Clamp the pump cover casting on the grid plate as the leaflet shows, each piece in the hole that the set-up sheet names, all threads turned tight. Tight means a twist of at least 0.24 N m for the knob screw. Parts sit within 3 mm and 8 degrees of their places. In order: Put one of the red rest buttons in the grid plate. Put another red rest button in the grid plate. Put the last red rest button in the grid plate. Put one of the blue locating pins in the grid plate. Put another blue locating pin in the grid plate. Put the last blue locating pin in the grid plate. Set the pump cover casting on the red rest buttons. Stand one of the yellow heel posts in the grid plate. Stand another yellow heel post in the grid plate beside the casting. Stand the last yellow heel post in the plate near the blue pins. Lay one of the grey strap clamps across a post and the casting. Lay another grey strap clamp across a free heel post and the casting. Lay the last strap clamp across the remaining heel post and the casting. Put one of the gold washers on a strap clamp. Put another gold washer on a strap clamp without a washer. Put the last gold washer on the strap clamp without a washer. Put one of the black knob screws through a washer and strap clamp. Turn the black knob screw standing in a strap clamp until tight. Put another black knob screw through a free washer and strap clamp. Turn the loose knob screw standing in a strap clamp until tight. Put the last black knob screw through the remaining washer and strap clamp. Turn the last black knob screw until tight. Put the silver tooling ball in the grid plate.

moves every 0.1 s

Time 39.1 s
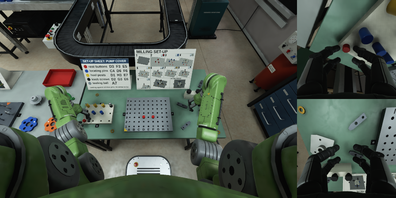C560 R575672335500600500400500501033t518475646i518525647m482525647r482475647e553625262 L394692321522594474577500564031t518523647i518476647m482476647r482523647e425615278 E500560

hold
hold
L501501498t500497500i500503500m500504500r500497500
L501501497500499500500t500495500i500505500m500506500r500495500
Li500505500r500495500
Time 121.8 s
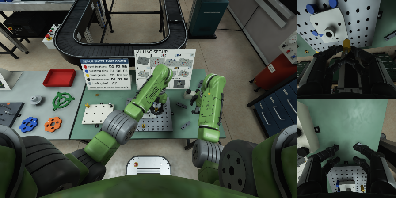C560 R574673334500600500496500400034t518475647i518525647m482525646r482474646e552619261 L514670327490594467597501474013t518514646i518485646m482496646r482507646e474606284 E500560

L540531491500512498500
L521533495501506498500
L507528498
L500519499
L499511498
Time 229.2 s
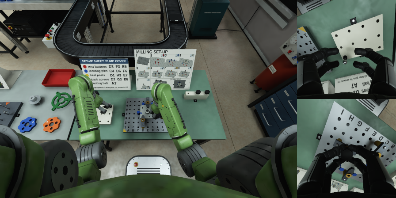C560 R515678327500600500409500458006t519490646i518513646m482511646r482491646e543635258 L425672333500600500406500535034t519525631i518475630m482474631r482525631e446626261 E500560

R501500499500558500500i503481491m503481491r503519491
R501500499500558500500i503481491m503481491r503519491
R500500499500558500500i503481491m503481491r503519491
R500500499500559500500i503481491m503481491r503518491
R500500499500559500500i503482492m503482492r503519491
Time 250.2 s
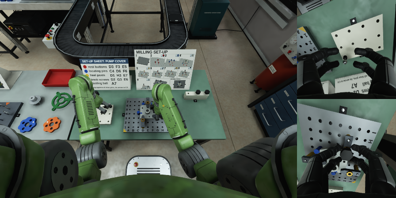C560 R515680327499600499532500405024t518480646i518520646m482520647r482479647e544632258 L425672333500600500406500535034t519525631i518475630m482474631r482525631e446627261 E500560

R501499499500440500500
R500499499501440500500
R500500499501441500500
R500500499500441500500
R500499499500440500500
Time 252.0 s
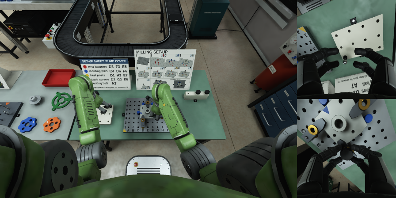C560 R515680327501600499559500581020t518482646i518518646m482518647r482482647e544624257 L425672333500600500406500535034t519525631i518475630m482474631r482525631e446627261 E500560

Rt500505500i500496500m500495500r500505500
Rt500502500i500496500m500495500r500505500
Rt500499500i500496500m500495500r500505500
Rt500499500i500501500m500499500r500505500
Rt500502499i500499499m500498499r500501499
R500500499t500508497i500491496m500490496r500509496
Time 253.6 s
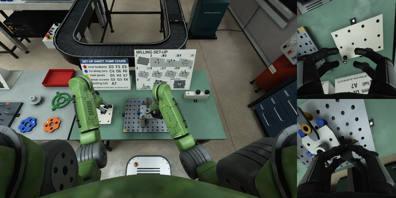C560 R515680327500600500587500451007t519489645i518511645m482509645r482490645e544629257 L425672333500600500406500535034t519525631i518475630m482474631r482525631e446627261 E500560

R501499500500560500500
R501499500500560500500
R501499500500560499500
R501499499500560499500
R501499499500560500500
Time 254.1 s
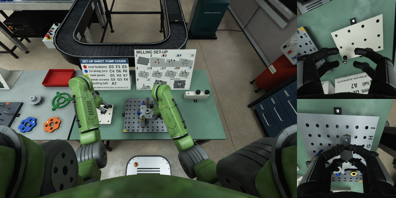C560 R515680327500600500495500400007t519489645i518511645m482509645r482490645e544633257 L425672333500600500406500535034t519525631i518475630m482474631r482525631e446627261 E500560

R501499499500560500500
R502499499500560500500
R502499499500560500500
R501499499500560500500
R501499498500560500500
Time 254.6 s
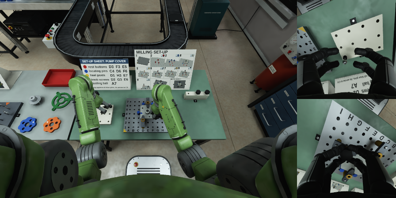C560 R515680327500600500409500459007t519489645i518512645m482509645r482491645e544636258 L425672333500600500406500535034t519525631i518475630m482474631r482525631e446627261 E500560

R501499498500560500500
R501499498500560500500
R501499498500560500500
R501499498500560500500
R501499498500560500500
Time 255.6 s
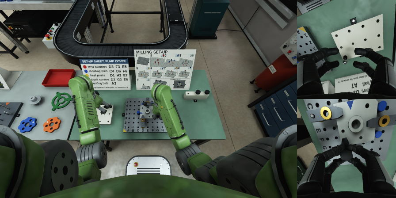C560 R515680327501600500522500598006t519489645i518512645m482509645r482491646e543641260 L425672333500600500406500535034t519525631i518475630m482474631r482525631e446627261 E500560

R500499499501536500500
R500499499501514500500
hold
hold
R500498499t499512495i500482492r500518491
R500497499t499507496i500488494m500489494r500511494
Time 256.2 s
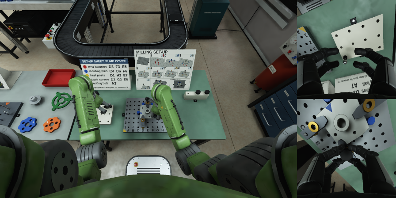C560 R515680327501600500552500586006t519489645i518512645m482509645r482491646e543642260 L425672333500600500406500535034t519525631i518475630m482474631r482525631e446627261 E500560

R500497499500501500500t499498500i500499499m500501499r500499499
R500497499500500500500t499492501i500507501m500510501r500491501
R500497499500496501500t499492501i500509501m500511501r500490501
R500498499500488501500t499492501i500509501m500511501r500490501
R501500498500471500500t500496501i500505501
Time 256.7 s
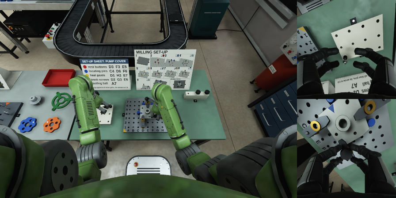C560 R515679327500600500545500589023t518480647i518519646m482519646r482481646e543641260 L425672333500600500406500535034t519525631i518475630m482474631r482525631e446627261 E500560

R501500499500455499500t500499500i500501500m500501500r500498500
R501500499500447500500t500501500r500501500
R500500499500445500500m500498500
R501500499500445500500i500499500
R500499499500445500500
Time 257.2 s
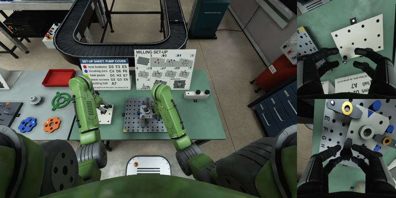C560 R515680327500600500456500590025t518480647i518521647m482520646r482480647e543640259 L425672333500600500406500535034t519525631i518475630m482474631r482525631e446627261 E500560

R501500499500445500500
R500500499500445500500
R501499499500445500500
R500499499500445500500
R500499500500445500500
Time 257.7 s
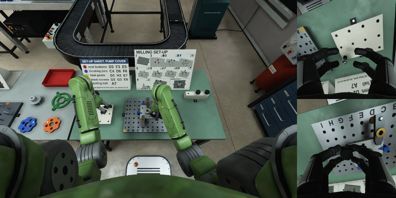C560 R515680327500600500400500510024t518480647i518520647m482520646r482480647e543638258 L425672333500600500406500535034t519525631i518475630m482474631r482525631e446627261 E500560

R501500499500445500500
R501500499500445500500
R501500499500445500500
R500499499500445500500
R500499499500445500500
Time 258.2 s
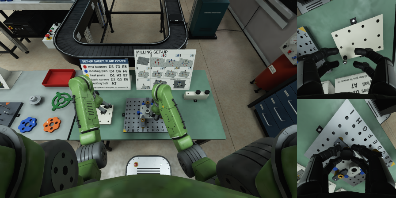C560 R515680327500600500439500421024t518480647i518520647m482520646r482480647e544635258 L425672333500600500406500535034t519525631i518475630m482474631r482525631e446627261 E500560

R500499499500445500500
R501499499500449501500
R501499499500467500500
hold
hold
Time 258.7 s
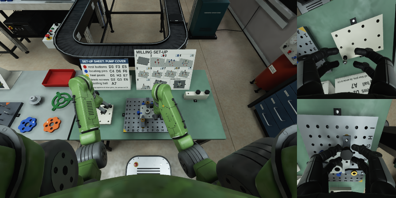C560 R515680327500600500505500400024t518480647i518520647m482520646r482480647e544633258 L425672333500600500406500535034t519525631i518475630m482474631r482525631e446627261 E500560

hold
Rt500505500i500495500m500495500r500505500
hold
Rt500505500i500495500r500505500
Rt500505500i500495500m500495500r500505500
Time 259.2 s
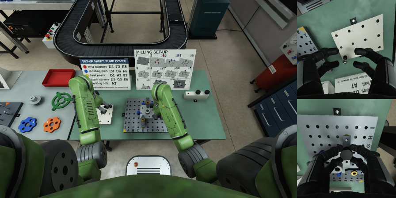C560 R515680327500600500504500400014t518485647i518515647m482516647r482485647e544633258 L425672333500600500406500535034t519525631i518475630m482474631r482525631e446627261 E500560

Rt500505500i500495500m500495500r500505500
Rt500501500i500495500m500499500r500502500
Rt500503498i500496498m500496498r500504498
Rt500509496i500489495m500487495r500512495
Rt500515493i500482491m500480491r500520491
Rt500516493i500479490m500478490r500522490
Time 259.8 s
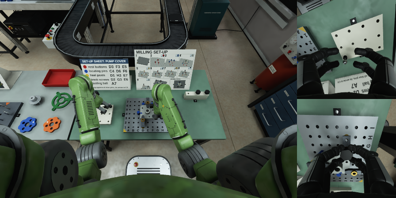C560 R515680327500600500504500400006t519489646i518511646m482513646r482487646e544633258 L425672333500600500406500535034t519525631i518475630m482474631r482525631e446627261 E500560

R500499499500513501500t500513494
R500499499500537500500i500481491
R500499499500554500500i500482491m500481491
R501499499501559500500
R501499499500560500500
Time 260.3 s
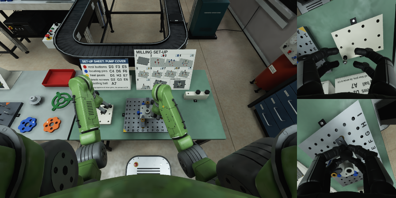C560 R515680327499600500441500419002t519491645i518510645m482512646r482489646e544635258 L425672333500600500406500535034t519525631i518475630m482474631r482525631e446627261 E500560

R501499499500561500500
R501499499500561500500
R501499499500561500500
R501499499500561500500
R501499499500561500500
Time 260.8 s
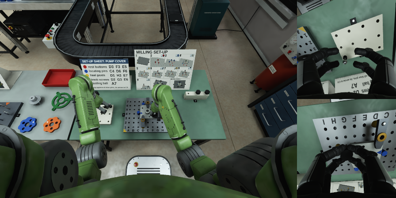C560 R515680327500600501402500518002t519491645i518509645m482512646r482490646e544638258 L425672333500600500406500535034t519525631i518475630m482474631r482525631e446627261 E500560

R501499499500561500500
R501499499500561500500
R501499499500548500500
R501499499500525500500i500484492r500516492
hold
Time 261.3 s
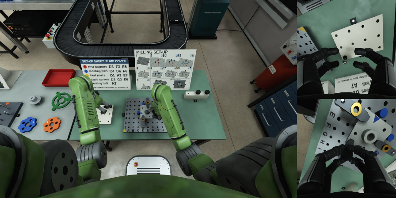C560 R515680327501600500449500586001t519491645i518508645m482512646r482491645e543640259 L425672333500600500406500535034t519525631i518475630m482474631r482525631e446627261 E500560

Rr500517491
hold
Rt499509495i500487493m500484492r500514492
Rt499499499i500499498m500495497r500502497
R501499499500502500500t499488501i500512501m500508500r500489500
Rt499485502i500517502m500513501r500484502
R501498499t499485502i500520503m500514502r500482502
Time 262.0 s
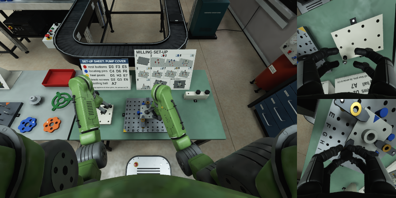C560 R515680327501600500449500586014t519481646i518511644m482517645r482487644e543640259 L425672333500600500406500535034t519525631i518475630m482474631r482525631e446627261 E500560

Rt500493501i500520503m500510501r500482502
R501499499t500498500i500508501m500503501r500494501
R501498499i500500499r500500501
R500492499i500497500m500499500r500503500
R500481500i500497500
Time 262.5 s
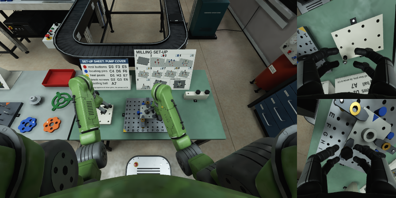C560 R515678327501600500451500587036t518475647i518527646m482526647r482473647e543640259 L425672333500600500406500535034t519525631i518475630m482474631r482525631e446627261 E500560

R506471503500494500500
R518464509500483500500
R530469516500470500500
R540484521500460500500
R545496525500455500500
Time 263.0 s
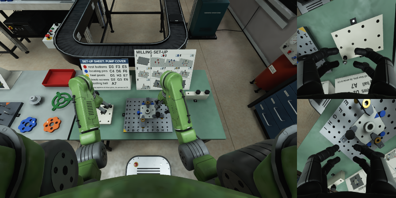C560 R526665334500600500421500561035t518475647i518525647m482525647r482475647e544630264 L425672333500600500406500535034t519525631i518475630m482474631r482525631e446627261 E500560

R546501527500453500500
R545502527500453500500
R545502526501453499500
R546501526502452499500
R546501526501452500500
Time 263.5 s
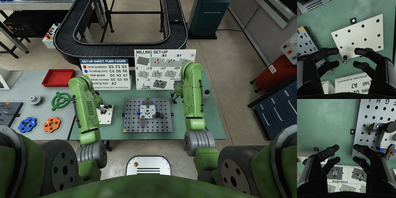C560 R551666348499600500402499479035t518475647i518525647m482525647r482475647e549624273 L425672333500600500406500535034t519525631i518475630m482474631r482525631e446627261 E500560

R546502526501453500500
R546502526502453499500
R546502527502452499500
R545502527501453500500
R544505526501454500500
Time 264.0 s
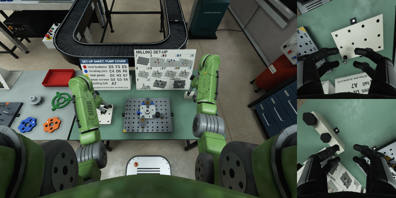C560 R573667360499600499446499416035t518475647i518525647m482525647r482475647e559616288 L425672333500600500406500535034t519525631i518475630m482474631r482525631e446627261 E500560

R543511524502455499500
R533518518502466499500
R517523510502482499500
R504523503502494499500
R499518500
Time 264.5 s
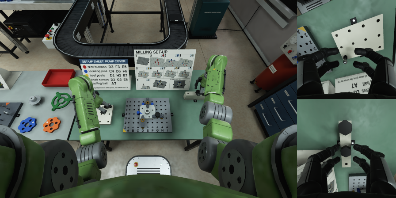C560 R589677369499600499501499400035t518475647i518525647m482525647r482475647e565613296 L425672333500600500406500535034t519525631i518475630m482474631r482525631e445627260 E500560

R498511499
R499505499
hold
hold
hold
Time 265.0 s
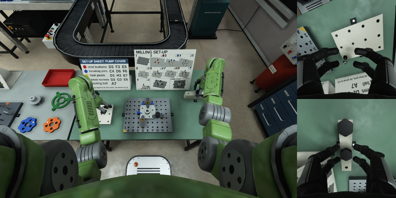C560 R589681370500600500500500400035t518475647i518525647m482525647r482475647e565614296 L425672333500600500406500535034t519525631i518475630m482474631r482525631e445627260 E500560

R499499499500499500500
Rt500503500i500497500m500497500r500503500
R500499499500500500500t500505500i500495500m500495500r500505500
Rt500505500i500495500m500495500r500505500
R500499499t500505500i500495500m500495500r500505500
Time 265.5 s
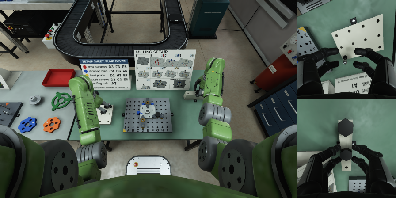C560 R589681370500600500501500400025t518479647i518521647m482521647r482479647e565614296 L425672333500600500406500535034t519525631i518475630m482474631r482525631e446627261 E500560

Rt500505500i500495500m500495500r500505500
Rt500505500i500495500m500495500r500505500
Rt500505500i500495500m500495500r500505500
Rt500505500i500495500m500494500r500505500
Rt500505500i500494500m500494500r500506500
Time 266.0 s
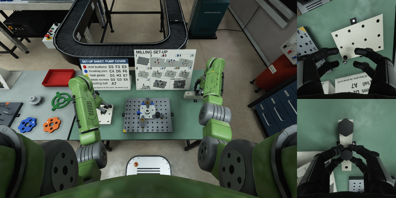C560 R589681370500600500501500400011t519487647i518514647m482515647r482485647e565614296 L425672333500600500406500535034t519525631i518475630m482474631r482525631e445627260 E500560

Rt500501500i500494500m500499500r500500499
Rt500502499i500498499m500496499r500503499
Rt500507497i500491496m500489495r500510496
Rt500512495i500485493m500482492r500518493
Rt500511496i500486494m500484493r500516494
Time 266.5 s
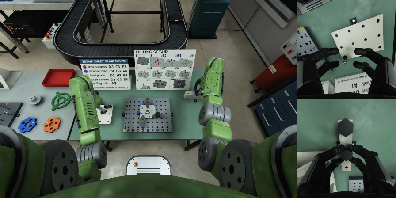C560 R589681370500600500501500400005t519489646i518511646m482513647r482486647e565614296 L425672333500600500406500535034t519525631i518475630m482474631r482525631e445627260 E500560

R500496499t500509496m500485494
R500485499
R500471499
R499455499i500487494m500485493r500516493
R498442499500499500500t499508496i500485493m500483492r500518492
